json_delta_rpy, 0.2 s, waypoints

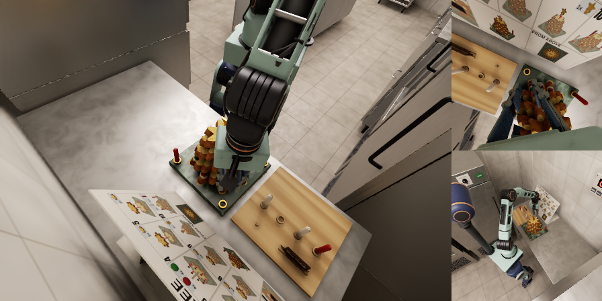R 550 119 132, 0 -1 -100, 37 -93 1, 26. Base. Camera 781 153 608, -55 -14 -82, -40 91 11

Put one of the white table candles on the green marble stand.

{"arm": {"position": {"x": -15.5, "y": 48.4, "z": -0.4}, "rotation": {"roll": 0.3, "pitch": 0.1, "yaw": -3.7}}, "base": {"forward": 0.5, "left": -0.2, "turn_left": 0.0}}
